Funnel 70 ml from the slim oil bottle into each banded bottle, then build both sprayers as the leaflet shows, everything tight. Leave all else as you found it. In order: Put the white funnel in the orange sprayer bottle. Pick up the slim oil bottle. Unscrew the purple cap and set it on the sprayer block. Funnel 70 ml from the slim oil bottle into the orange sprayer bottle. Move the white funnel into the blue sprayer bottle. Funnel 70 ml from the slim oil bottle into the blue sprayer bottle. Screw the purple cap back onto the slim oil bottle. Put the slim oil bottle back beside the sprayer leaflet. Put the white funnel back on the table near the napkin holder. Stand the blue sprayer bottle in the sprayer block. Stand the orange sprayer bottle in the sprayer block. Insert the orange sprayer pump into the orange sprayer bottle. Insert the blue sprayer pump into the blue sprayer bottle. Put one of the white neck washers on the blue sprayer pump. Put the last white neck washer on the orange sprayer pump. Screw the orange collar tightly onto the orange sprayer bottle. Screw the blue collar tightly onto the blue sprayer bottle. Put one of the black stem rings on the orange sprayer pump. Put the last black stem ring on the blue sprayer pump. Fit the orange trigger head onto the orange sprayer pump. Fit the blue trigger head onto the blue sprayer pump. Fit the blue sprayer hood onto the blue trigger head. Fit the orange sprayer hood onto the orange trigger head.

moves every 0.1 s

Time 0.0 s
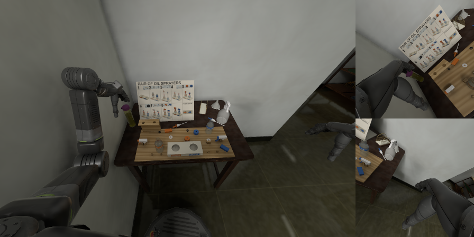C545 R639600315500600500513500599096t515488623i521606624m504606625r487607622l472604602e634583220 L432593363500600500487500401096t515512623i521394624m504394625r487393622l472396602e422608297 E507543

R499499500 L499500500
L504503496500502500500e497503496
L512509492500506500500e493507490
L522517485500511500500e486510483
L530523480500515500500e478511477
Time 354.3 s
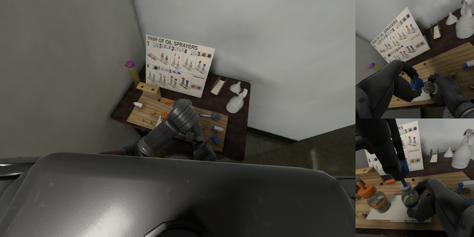C564 R511655312438567541555500584040t515519624i524573625m506573625r490540563l479539557e570624206 L510625313498600498494498400029t515476624i524432625m507431625r490457556l479458551e453626267 E504564

Ri497479494r500500497 Lt501487497i499506499
Rt504541485i497478494m500479493l500500498
Ri497477494m500478493r500501497l500500498 Lt501486497m499507498
Lt501487497
Rt504542485m499478492r500501497l500501498
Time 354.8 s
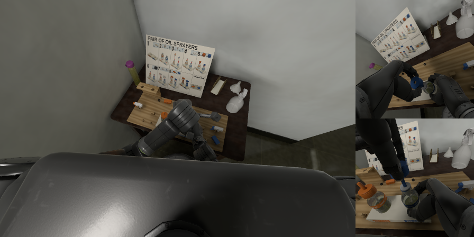C564 R511655312438567541555500584039t515519624i524573626m507573626r490541559l479539554e570624206 L510625313498600498494498400029t515475624i524432626m506431625r490457556l479458551e453626267 E504564

Lt501489498m500506498
R500500502 L499500502i499505499
Rt505543484i497476493m499477491r500501498l500501499 Lt500490498
Lm500505498
Lt500491498i499504499
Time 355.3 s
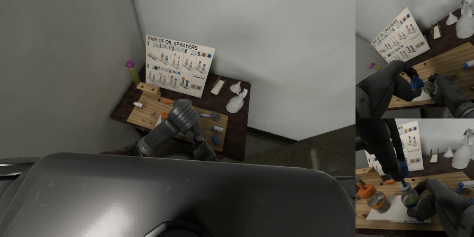C564 R511655312438567540555500584039t515518625i524573626m507572625r490542556l478541552e570624206 L510625313498600498494498400029t515476624i524432626m506431625r490457556l479458551e453626267 E504564

hold
L500501501
L499508500501500499500t500490498
L499515499502500498500
R499500501 L498517499502500498500t500489497i499505498
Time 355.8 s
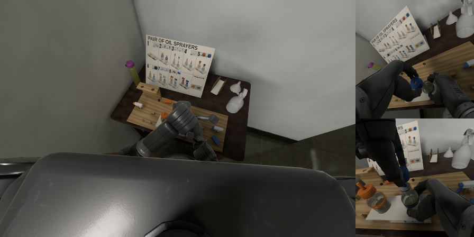C564 R511655312438567541555500584039t515518625i524573626m507572625r490542556l478541551e570624206 L509629313500600500494500400029t515476624i523432626m506431625r490457556l479458551e451627264 E504564

L499514499502500498500
L499512501t501488497
L500510502t501484496i499508498m500508497
L499509502t502477494i499511498m500511496
L499508502t502476493i499512497m500512496
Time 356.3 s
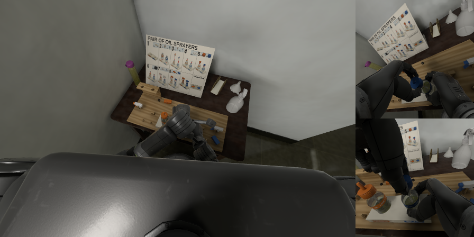C564 R511655312438567541555500584039t515518625i524573626m507572625r490542556l478541551e570624206 L509635313501600501494501400028t515475624i524432625m506432625r490457556l479458551e447628261 E504564

L499507501
L500506501t501479494i498510497m500511496
L500504501t501482495i498509498m500509497
Lt501484496i499507498m500508497
Lt501486497m500507498
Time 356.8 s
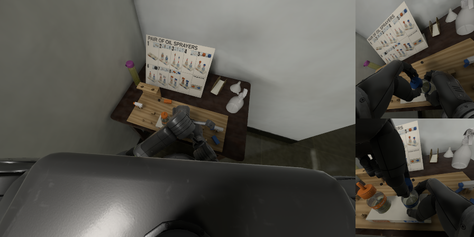C564 R511655312438567541555500584039t515518625i524573626m507572625r490542556l478541551e570624206 L509636313501600501494501400028t515475624i524432625m506432625r490457556l479458551e446629260 E504564

Lt501487497i499506499
Lm500506498
L500501501499507500500t501488497
L500501501500519500500
L499501501500534500500e463494515
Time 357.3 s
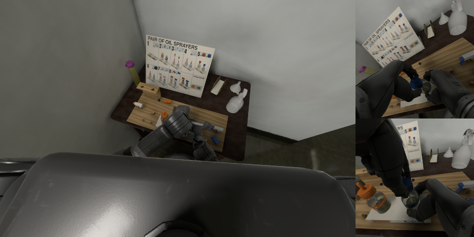C564 R511655312438567541555500584039t515518625i524573626m507572625r490542556l478541551e570624206 L509636313501600501479501402029t515476624i523432625m506432625r490457556l479458551e443628261 E504564

L499502500500548500500t501486497
L499502500499556500500t501484496i499507498m501507498
L499502500499559499500t501483496
L499502500499560499500m500508498
L499501501499560499500t501482496
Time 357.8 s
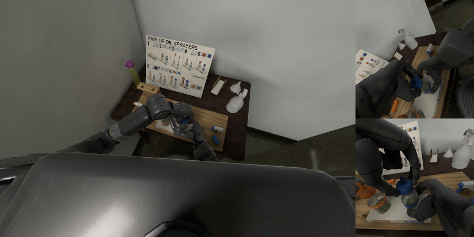C564 R511655312438567541555500584039t515518625i523573626m507572625r490542556l478541551e570624206 L509637313501600500409500459028t515475624i523432625m506432625r490457556l479458551e421619276 E504564

L499501501499560499500t501482495i499508498
L500502501499560499500e500474540
L500502501499561499500t500483496
L500502501499561499500t500484496i499507499
L500501501499560500500m500507498
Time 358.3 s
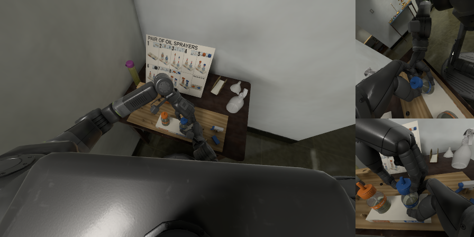C564 R511655312438567541555500584039t515518625i523573626m507572625r490542556l478541551e570624206 L509637313501600499417501555028t515475624i523432625m506432625r490457556l479458551e422606296 E504564

L500501501500561500500t500485496
L500502501500561500500
L501502500499561500500t499486497i499506498m501506498e541464535
L501501500499561500500t499487497e539449539
L500501501500560500500e540440536
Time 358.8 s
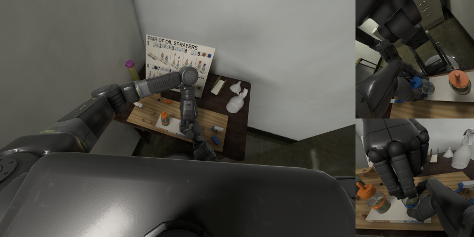C564 R511655312438567541555500584039t515518625i523573626m507572625r490542556l478541551e570624206 L509636313500600499502501600029t515476624i523432625m507432625r490457556l479458551e440590312 E504564

L499502501500555500500t499484496m500506498e540446526
L499501501500545501500t500482496i499508499m500507498e535461515
L499501501499530501500t500491498i500504499m500504499e524477507
L500501501499515500500t500501500i500501500m500501500
Lt500502500i500499500m500499500
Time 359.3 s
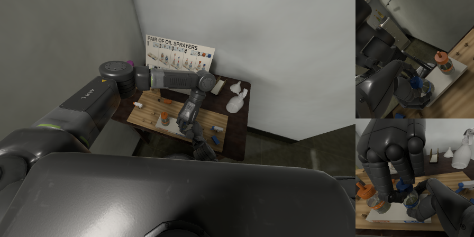C564 R511655312438567541555500584039t515518625i523573626m507572625r490542556l478541551e569624206 L509637313499600499554501584030t516476624i524431625m507431625r490457556l479458551e454574320 E504564

L499501500500501500500t500502500i499499500m500499500
Lt500502500i499498500m500498500
Lt500503500i500497500m500497500
Lt500503500i500496500m500496500
Lr500501502l500501502
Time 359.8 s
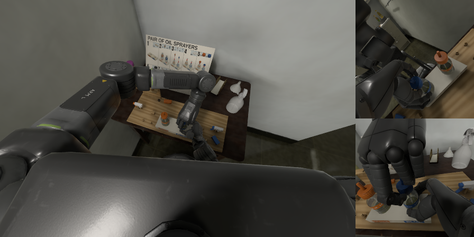C564 R511655312438567541555500584039t515518625i523573626m507572625r490542556l478541551e570624206 L509637313499600499555501584038t516480624i523427625m507427625r490457556l479458551e454574320 E504564

Lt499501500i500498500r500501504l501503503
Lm500499500r500503505l500502505
L500500501500493500500r500501506l500501503
L499500501500481500500l500500502
L499500500500466500500r500499503l501500502
